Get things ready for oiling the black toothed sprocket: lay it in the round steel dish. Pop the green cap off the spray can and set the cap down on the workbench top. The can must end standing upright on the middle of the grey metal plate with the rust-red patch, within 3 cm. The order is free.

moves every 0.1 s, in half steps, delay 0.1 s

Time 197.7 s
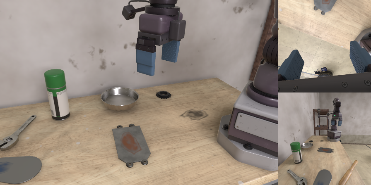C528 R512540368500600500557500582094e579464389

hold
R494502506
R487504513502498504500
R472508527503494509500
R454514544506492513500
R438520557506490516500
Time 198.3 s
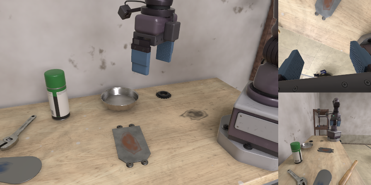C528 R507541372496600502554501584094e577464389

R429524568508488520497
R423526573509486523500
R420526574509486523500
R420526574509486523500
R420526574511486524500
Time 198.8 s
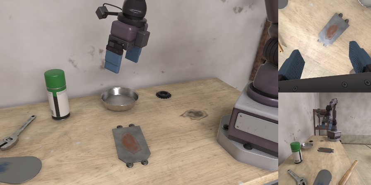C528 R487548390477597507544504590091e568468391

R419528571509488523500
R419528569509488523500
R417528567509486523497
R416528565511486524500
R415530564509486523500
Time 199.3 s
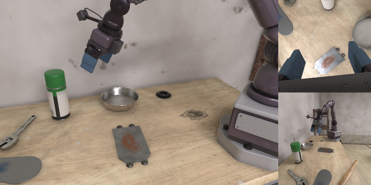C528 R466555409457590511532503595088e554475397

R414532561509486523500
R417532553509488523500
R425532541508488520500
R442526526504490515500
R461518515502494511500
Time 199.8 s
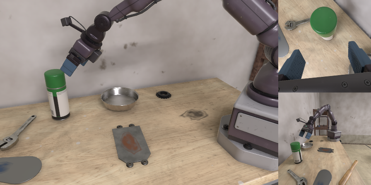C528 R445564423440579512520500598088e541489406

R478508505
R492502502501500503500
hold
hold
R492506502
R483512503
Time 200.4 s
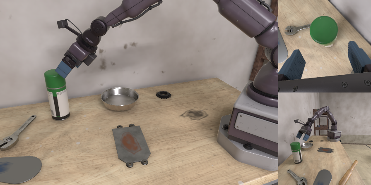C528 R441565424437577512518500598088e538494409

R467524507
R455534511500500500497
R449542512
R450538510502500501497
R462530506
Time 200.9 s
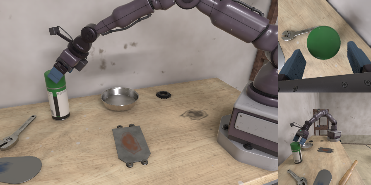C528 R432572427437577512518500598085e531507410

R478520505500500500497
R490508501
R497502501500500500497
hold
R500500500499500502497
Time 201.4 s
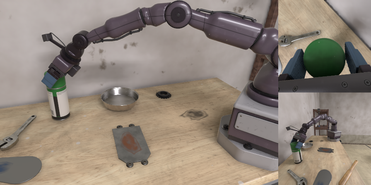C528 R426577428437577512519500598076e527517410

hold
R500500500500500500497
hold
R500500500500500500497
hold
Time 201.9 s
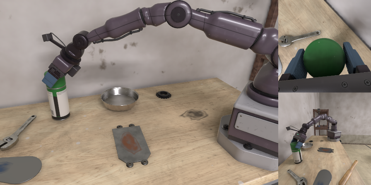C528 R426577428437577512519500598070e528517410

R500500500500500500497
hold
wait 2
R500476500
R500454500
R497456501
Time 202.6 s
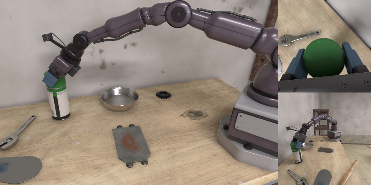C528 R426576428437577512518500598067e528516410

R500480500
hold
hold
hold
R500524500
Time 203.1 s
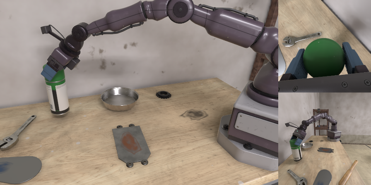C528 R426571427437577512519500598067e528514410

R500542500
R500506500
R500452500
R500462500
R502510501
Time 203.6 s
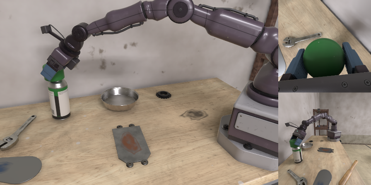C528 R426569428436576512519500598067e528514410

R500522500
hold
hold
hold
hold
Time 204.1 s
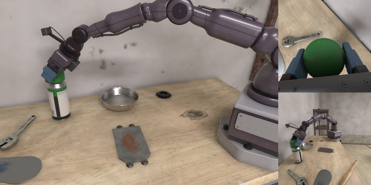C528 R426572428437577512519500598067e528514410

R500490500
R501478496
R504468476
R509468451500498500500
R513476422
R515494405500498500500
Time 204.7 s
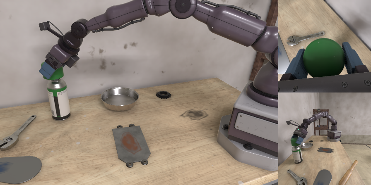C528 R427566422437577511518500598067e529509407

R516516400500496500500
R516534407
R511560428500496500500
R507584449
R505600474501496498500
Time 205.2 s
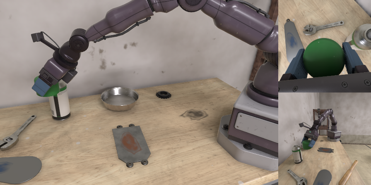C528 R431572399436576510515500599067e530504393

R502604489
R501604498500498500500
R501600498500498500500
R500584500500496500500
R500566500
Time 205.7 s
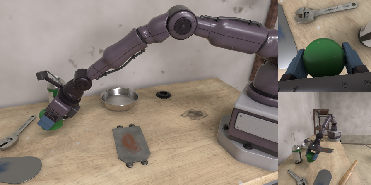C528 R431599395436577508513500599067e525521390

R499544502
R500528500
R500512500
hold
hold
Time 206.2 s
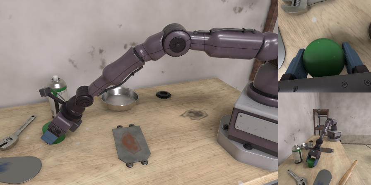C528 R431611395436577508512500599067e523530390

hold
R502500501500500500520
hold
R500500500
hold
R500496500
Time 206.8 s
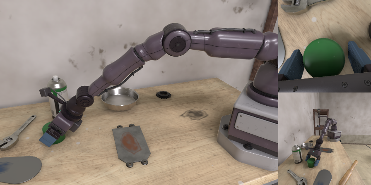C528 R431611395436577508512500599087e524530390

R503486499
R508470498
R513450499
R517432507
R522420517
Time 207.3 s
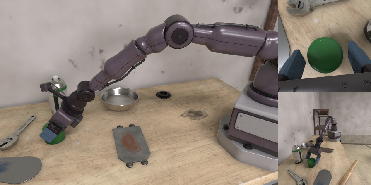C528 R433604395436577507511500599087e524523390

R523420537
R522430558500504500500
R520442575500506500500
R517454583498506499500
R514464584498506499500
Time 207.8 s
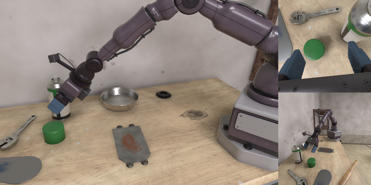C528 R439585406436576509514500599087e531504397

R512472575500506500500
R509478556
R506486538500502500500
R501492520500502500500
R500496507
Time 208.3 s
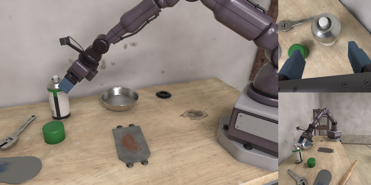C528 R442578424437577511518500598087e535499409

hold
R500500500
hold
R496504502
R489508502
R476516503
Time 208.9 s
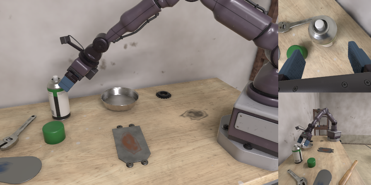C528 R441578425437577512518500598087e535500410

R460526507
R448534509500500500492
R445538511
R453532510500500500492
R468522505
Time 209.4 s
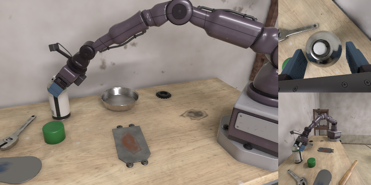C528 R429586427437577512518500598076e528515411

R482512502
hold
hold
hold
R500498500502500501488
hold
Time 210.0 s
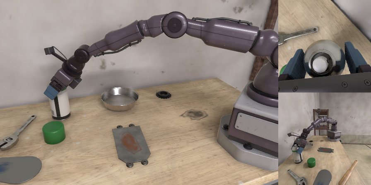C528 R426588428437577511518500598076e526524411

R500500500500500500500
hold
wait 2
R503490499
R509480494
R528474483
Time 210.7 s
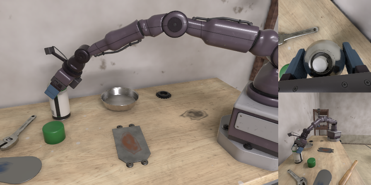C528 R426588427437577512518500598068e526523411

R554478469500502500500
R573484459500504500500
R580490455
R582496456500502500500
R582498456500502500500
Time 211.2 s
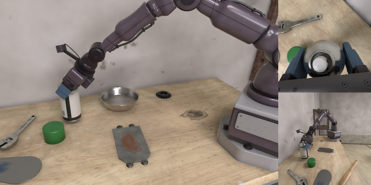C528 R441584419437577513520500598068e532502404

R581498453500502500500
R581496453500504500500
R581496453
R581498453
R580498455500502500500
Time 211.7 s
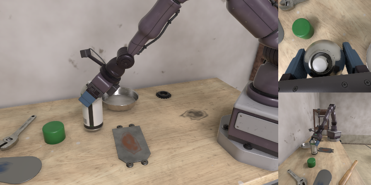C528 R463583407437576514522500597068e540489388

R580498455500504500500
R581498453
R580500455500502500500e539476463
R574504458e532480480
R562510464501502498500e520486487
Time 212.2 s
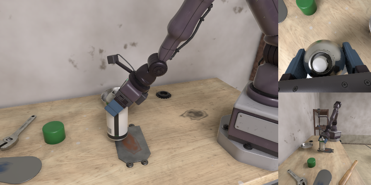C528 R485583395437576515524500597068e551481375

R537516477
R514518493
R501512498
R500504500
hold
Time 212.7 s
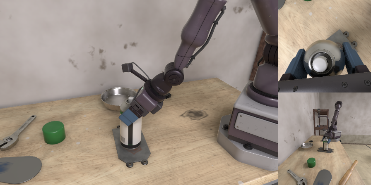C528 R493587390438577516525500597068e552481373

hold
R500498500
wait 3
R500500500500500500526
hold
hold
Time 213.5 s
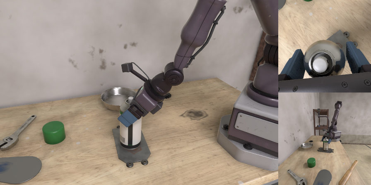C528 R493587390438577516525500597091e552481373

hold
R503498499
R508488498
R515472496e526476512
R526452493e549458520
R539436502498500499500e568446535
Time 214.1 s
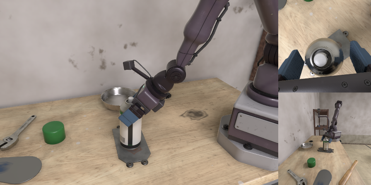C528 R495584390438577516525500597094e555478374

R551432524498502496500e579444555
R552448551496506492500e571454566
R546478579494510487500e541472568
R540504596492512483500
R534518601489514481500
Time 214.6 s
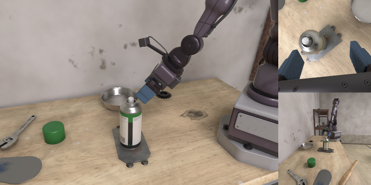C528 R507571399443580516529501596094e572466388

R531524602490514479500
R530524604490514479500
R530524606490514479500
R532524608489516481500
R533526606491516482500
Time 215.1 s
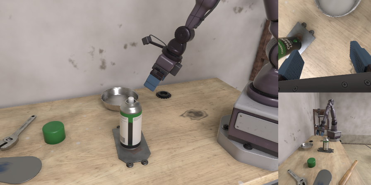C528 R515576426461591514541504591094e571467406

R531528605492516480500
R531530602490514479500
R532534600490514479500
R531542598490516479500
R527552593492516480500
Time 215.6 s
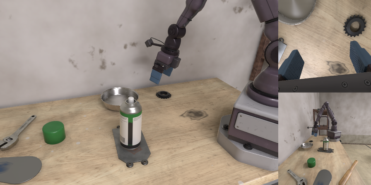C528 R524584454480598508553504585094e567474424

R525560581491514482500
R521566562492512483500
R516564542494510484500
R507548519495506489500
R501530506497504493500
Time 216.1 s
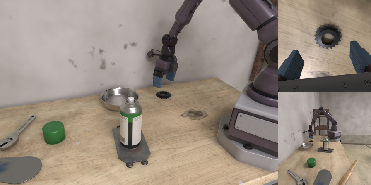C528 R530600473497600501563501577094e558490438

R499514502
hold
hold
R500508500
R503520499500500500494
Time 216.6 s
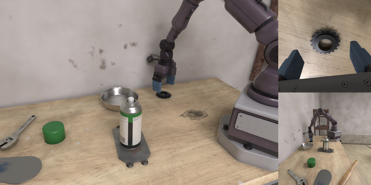C528 R530604474500600500565500576094e556494439

R503536499
R503546499500500500493
R503540499
R500528500
R500514500
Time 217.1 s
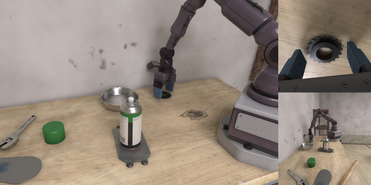C528 R531613473501600500565500576083e554500443

R500504500
hold
R500500500500500500462
hold
R500500500
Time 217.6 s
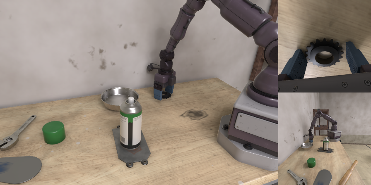C528 R531615473500600500565500576071e553501443

hold
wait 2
R500490500
R498476499
R496452499500496500500
R491432496500494500500
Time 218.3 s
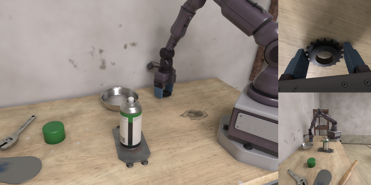C528 R531611473500600500565500576071e554499442

R468428486500494500500
R443434474500492500500
R421456464500492500500
R411478460500492500500
R406494457500492500500
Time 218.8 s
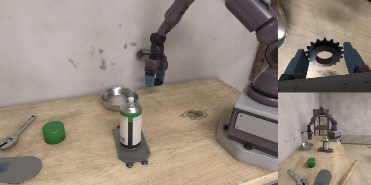C528 R517596467500600500559500581071e553490433

R404500456499492502500
R404502456499492502500
R408502458500492500500
R417506462502494501500
R430510468501494503500
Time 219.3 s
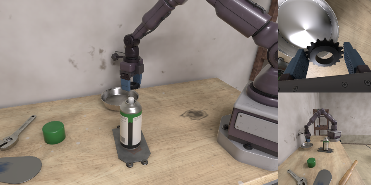C528 R492596456501600500553500585071e542498426

R454514479
R478516490500498500500
R492510497
R497502501
hold
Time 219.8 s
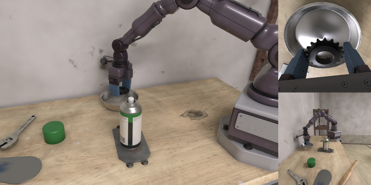C528 R484599452500600500551500586071e536505424

hold
R500510500
R498524499
R497540498
R497548498
R499542497
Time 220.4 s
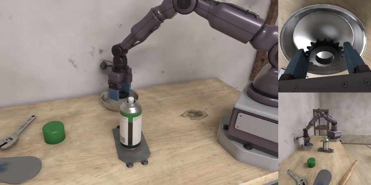C528 R483606452500600500551500586071e535509424

R500526500
R500510500
hold
hold
R500500500500500500510
R500500500500500500508
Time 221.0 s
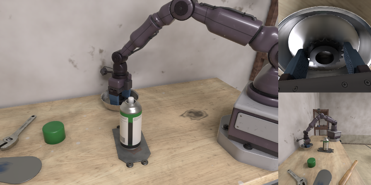C528 R483611452500600500551500586071e534513425

hold
hold
R500496500
R500486500
R502468501
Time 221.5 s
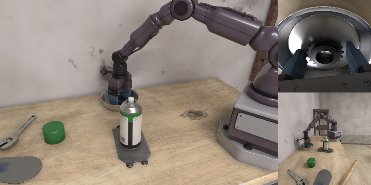C528 R483611452500600500551500586079e534513425

R503446499
R511428495
R522418488
R535420483
R539432480
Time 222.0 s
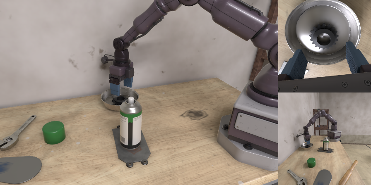C528 R486595450500600500551500586079e538501422

R535452483
R525470488
R513484494
R504494498
hold
